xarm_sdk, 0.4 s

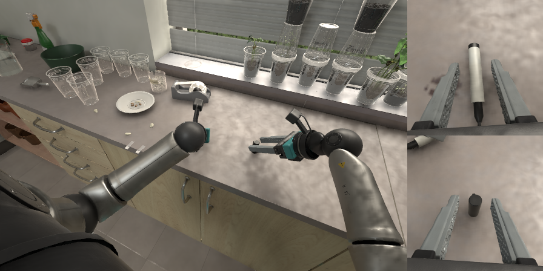R 514 118 842, 23 75 -63, 96 -29 0, 44. L 471 310 826, 67 34 -66, 46 -89 0, 44. Camera 79 44 1282, 60 38 -70, 53 -85 0
right.set_servo_cartesian([513.8, 118.0, 841.6, 179.8, -51.2, 73.1])
right.set_gripper_position(467)
left.set_servo_cartesian([470.7, 310.3, 825.9, -179.9, -48.5, 27.0])
left.set_gripper_position(467)

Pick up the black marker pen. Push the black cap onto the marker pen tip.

right.set_servo_cartesian([515.5, 125.8, 830.9, 179.7, -51.2, 73.1])
left.set_servo_cartesian([476.3, 313.4, 815.9, -180.6, -49.1, 27.5])
